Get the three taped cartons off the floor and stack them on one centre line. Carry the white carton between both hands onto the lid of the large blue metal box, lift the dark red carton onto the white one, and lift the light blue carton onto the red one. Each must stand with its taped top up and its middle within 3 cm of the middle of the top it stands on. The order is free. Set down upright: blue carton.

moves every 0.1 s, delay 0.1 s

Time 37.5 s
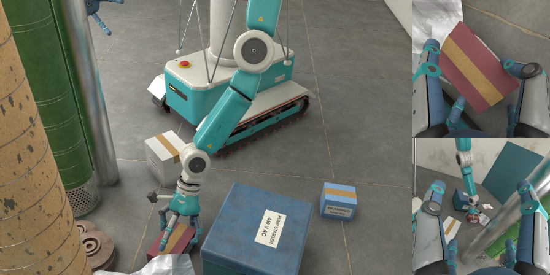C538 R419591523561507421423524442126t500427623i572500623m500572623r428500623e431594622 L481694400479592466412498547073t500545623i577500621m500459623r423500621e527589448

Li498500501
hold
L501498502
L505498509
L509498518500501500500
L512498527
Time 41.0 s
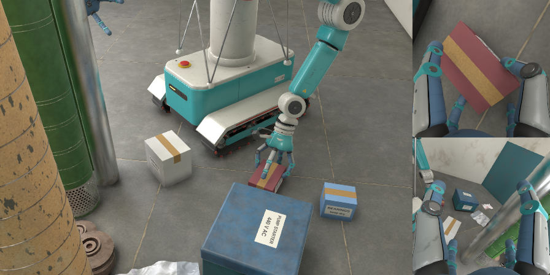C538 R419590523561507421423524442126t500427623i572500623m500572623r428500623e431594622 L551694462478591466414498550074t500546624i576500622m500459623r424500622e591582502

Lt500524499i498500501m500473500
Lt500518498
Lm500483497
Lt500505498
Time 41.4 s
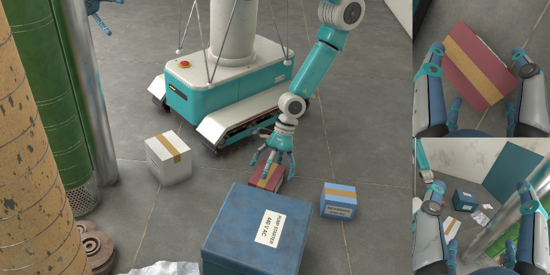C538 R419590523561507421423524442126t500427623i572500623m500572623r428500623e431594622 L551694462478591466413498550118t500568625i573500623m500436625r427500623e591582502

Lt500503499
L500495501
L502482504
L505467506
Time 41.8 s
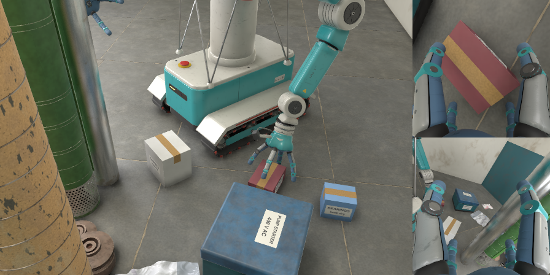C538 R419590523561507421423524442126t500427623i572500623m500572623r428500623e431594622 L550693462478591466413498550126t500573623i573500623m500427623r427500623e592582502

L505455503500501499500
L502450496499502498500e530469494
L497452483498504497500e525474482
L492455472497505497500e519480472
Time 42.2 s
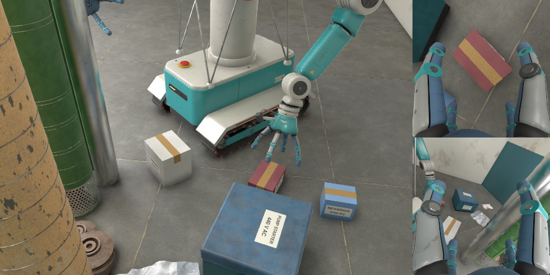C538 R419590523561507421423524442126t500427623i572500623m500572623r428500623e431594622 L552676463479592466414499551126t500573623i573500623m500427623r427500623e603570503

L490456467496506496500e515482466
L489458465496506495500e511484464
L488461462496506495500e506487460
L486465459496506495500e502489457
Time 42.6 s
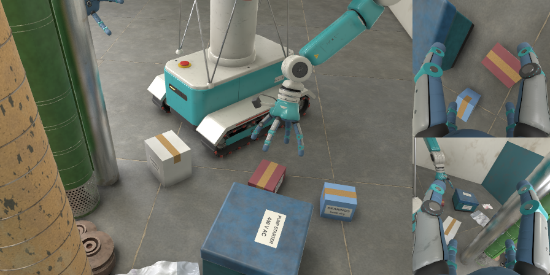C538 R419590523561507421423524442126t500427623i572500623m500572623r428500623e431594622 L548655447482591463420509559126t500573623i573500623m500427623r427500623e611561484

L484473456496507495500e495494455
L481482453496507495500e489499454
L479490450496507495500e483503454
L479494450496507495500e478504456
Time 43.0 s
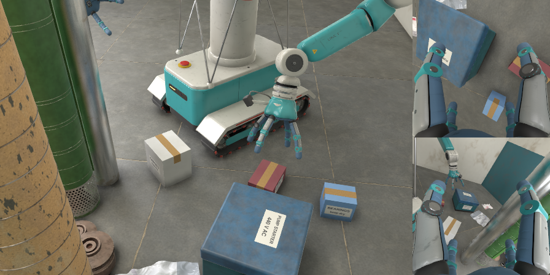C538 R419591523561507421423524442126t500427623i572500623m500572623r428500623e431594622 L541645430484590460427517566126t500573623i573500623m500427623r427500623e609559469

L478496450496507495500e476504459
L478497450495507495500e474503462
L478497450495507495500
L478496451496506495500
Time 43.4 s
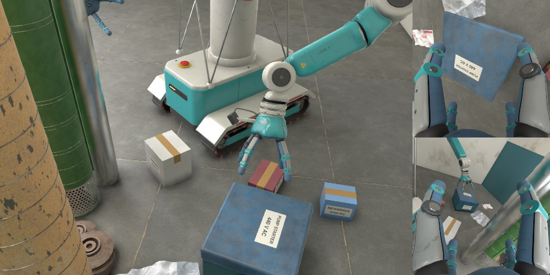C538 R419590523561507421423524442126t500427623i572500623m500572623r428500623e431594622 L531644408487589455436527572126t500573623i573500623m500427623r427500623e598560450

L478497450496506494500
L478496450496507494500e469501471
L478496451496507495500e468499473
L478497450496507495500
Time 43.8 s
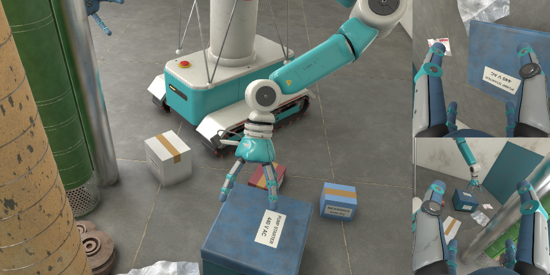C538 R419591523561507421423524442126t500427623i572500623m500572623r428500623e431594622 L522643385490587451446536576126t500573623i573500623m500427623r427500623e585562437

L478499450497507495500
L479504452497506496500
L480514454497504497500
L484522458
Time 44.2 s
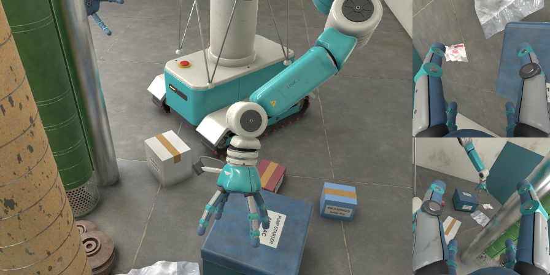C538 R419591523561507421423524442126t500427623i572500623m500572623r428500623e431594622 L512643363491585448457544579126t500573623i573500623m500427623r427500623e569564428

L488525469
L492524479
L495525485
L499524493
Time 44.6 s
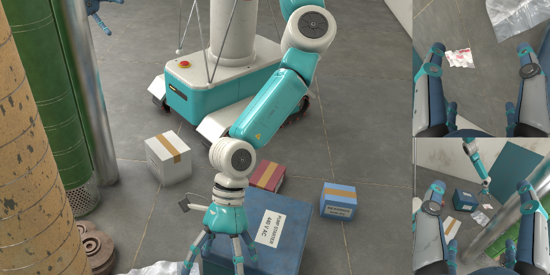C538 R419591523561507421423524442126t500427623i572500623m500572623r428500623e431594622 L506654349491584447458545579126t500573623i573500623m500427623r427500623e547570427

L502524501
L505519507
L506511513
L507506515500502499500
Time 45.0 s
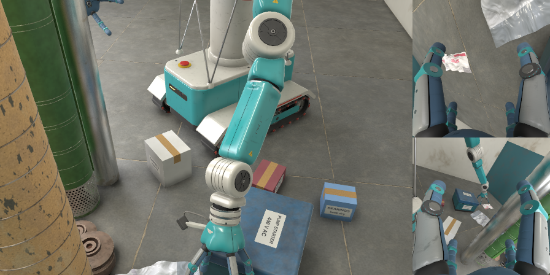C538 R419591523561507421423525442126t500427623i572500623m500572623r428500623e431594622 L506665348491584447458545579126t500573623i573500623m500427623r427500623e531574429

L504501517500503500500
L504501520500504499500
L506503524501505499500t500507497e533501503
L507505526502506499500t500511495
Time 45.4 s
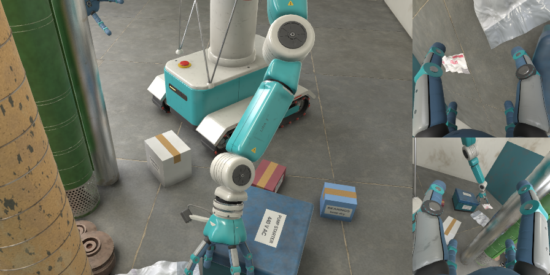C538 R419591523562507421423524442126t500427623i572500623m500572623r428500623e431594622 L506665354488583445461547579122t500563627i573500623m500427623r430500624e545575430

L509506527502506498500t500515494r495500498
L510507523t500518493r493500497
Lt500520492r491500497
Lt500520491r489500496
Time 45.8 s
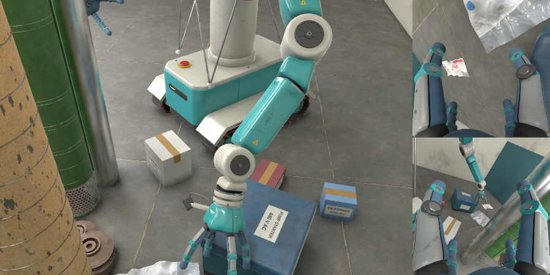C538 R419591523561507421423524442126t500427623i572500623m500572623r428500623e431594622 L505664360485583446464547581123t500564626i573500623m500427623r434500626e551575432

Lt500520490r488500495
L509507510502502498500t500519490r489500495
Lt500518491r490500495
Lr490500495
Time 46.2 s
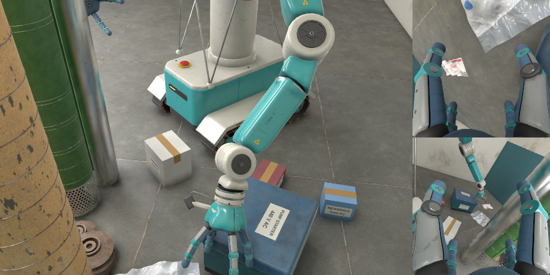C538 R419591523561507421423524442126t500427623i572500623m500572623r428500623e431594622 L506664360485583447465546582126t500572623i573500623m500427623r429500624e552575431

Lt500515492
Lt500512493
Lt500510494
Lt500508495r492500496
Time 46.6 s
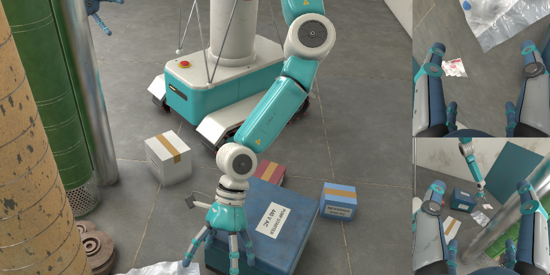C538 R419591523561507421423524442126t500427623i572500623m500572623r428500623e431594622 L506664361485584447465546582126t500577621i573500623m500427623r427500623e552575431

L506506507t500507496
Lt500505497
Lt500503498r493500496
Lt500501500
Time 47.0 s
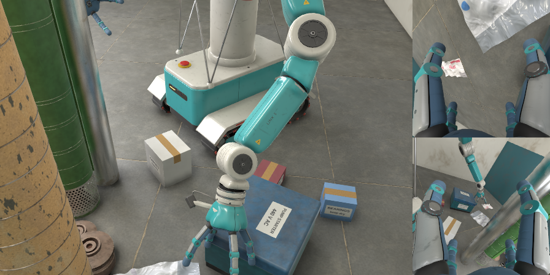C538 R419591523561507421423524442126t500427623i572500623m500572623r428500623e431594622 L506665361485584448466545582126t500580619i573500623m500427623r426500623e553575431

Lt500500501
Lt500498501
Lt500496502r493500497
Lt500495502
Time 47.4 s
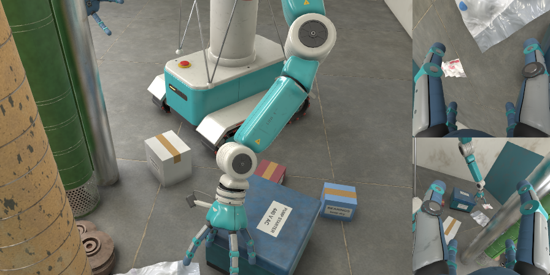C538 R419590523561507421423524442126t500427623i572500623m500572623r428500623e431594622 L507665362486584448467546583126t500579620i573500623m500427623r427500622e553575432

Lt500495502
Lt500496502r495500498
Lr496500498
Lr497500499
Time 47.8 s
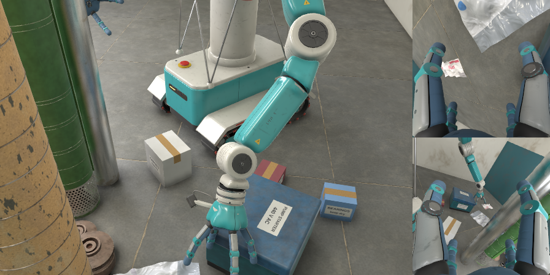C538 R419590523561507421423524442126t500427623i572500623m500572623r428500623e431594622 L507665362486584448468546583126t500574622i573500623m500427623r424500622e553575432

Lr498500499
L502501501r499500499
L498495494r499500499
L494485486
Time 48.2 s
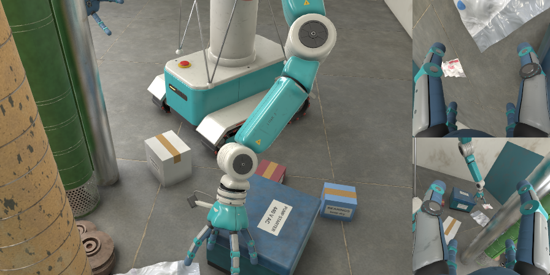C538 R419590523561507421423524442126t500427623i572500623m500572623r428500623e431594622 L507666362486584448468546583126t500573623i573500623m500427623r425500622e553575432

L497468486499500500500r501500501
L506457494500499498500r503500502
L524463501500499496500
L541476505500499493500e536475495
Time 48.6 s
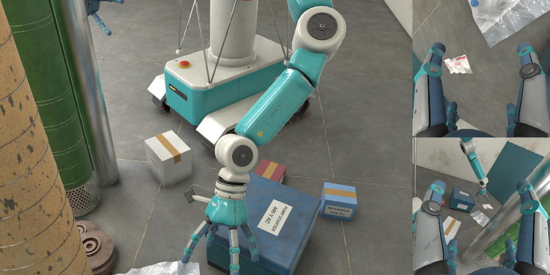C538 R419590523561507421423524442126t500427623i572500623m500572623r428500623e431594622 L508652358488584448468546582126t500573623i573500623m500427623r425500623e562567427

L550485508500499492500e535476498
L551488508500498491500r501500500e531477501
L552493508500498491500e527480502
L552497507500498491500
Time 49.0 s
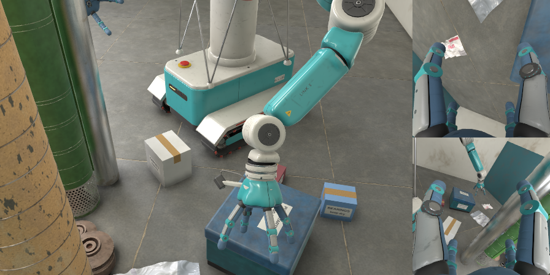C538 R419590523561507421423524442126t500427623i572500623m500572623r428500623e431594622 L527646361498585448472550582126t500573623i573500623m500427623r427500623e573559427

L553503508500498491500
L551506507500499491500
L551511507500499491500
L549513507500499491500
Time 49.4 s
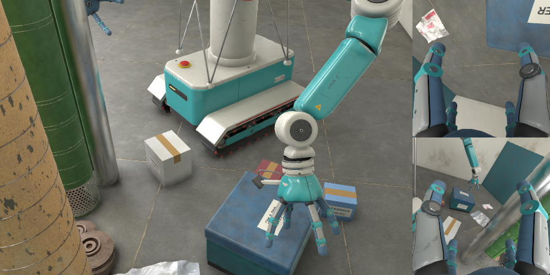C538 R419590523561507421423524442126t500427623i572500623m500572623r428500623e431594622 L550647364511585448477553581126t500573623i573500623m500427623r428500623e582553429

L542519508500499492500
L535525508500498493500
L518528506
L503528504e485525506
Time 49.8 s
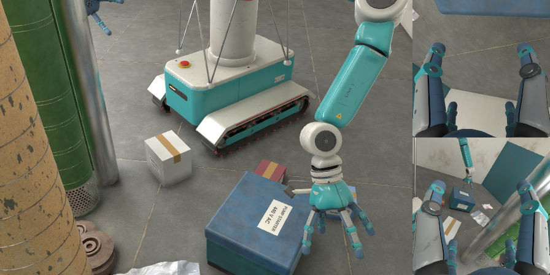C538 R419590523561507421423524442126t500427623i572500623m500572623r428500623e431594622 L569656367522583448482556581126t500573623i573500623m500427623r427500623e585557434

L495526505e483523505
L492522506e484521505
L488513507500501499500
L484503507
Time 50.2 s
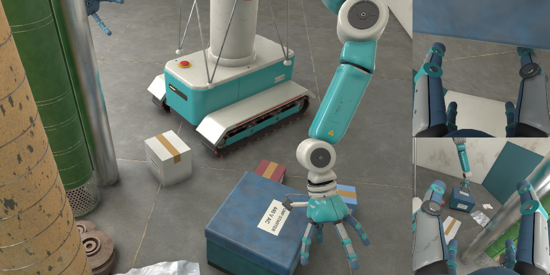C538 R419590523561507421423524442126t500427623i572500623m500572623r428500623e431594622 L568668369523582448482556581126t500573623i573500623m500427623r427500623e578567436

L479499508500503500500
L469501511500506502500i504500498
L461502514501507503500i508500497
L457503517502506503500t500504498i512500495
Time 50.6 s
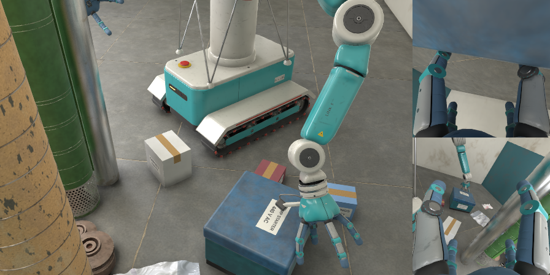C538 R419590523561507421423524442126t500427623i572500623m500572623r428500623e431594622 L564668370524581446487558581126t500569625i564500627m500427623r427500623e578568437

L458503518502505503500t500506497i516500494
L459503519502505503500t500507497i518500493
L459503520502505503500t500508496i520500492
L459503521502506502500t500508496i521500491e491507500
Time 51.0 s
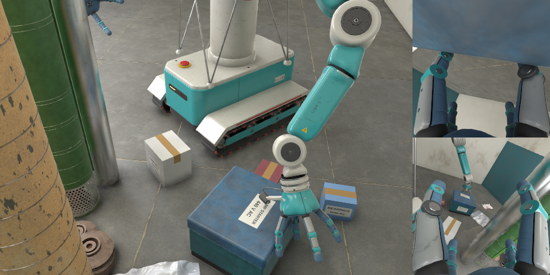C538 R419590523561507421423524442126t500427623i572500623m500572623r428500623e431594622 L553668374519581445493557582126t500569625i562500627m500427623r427500623e576569437

L463503521501506501500t500507496i521500490e491507500
L462503522501506502500t500506497i521500489
L460503524502506502500t500506497i522500488
L461503525502506502500i523500488
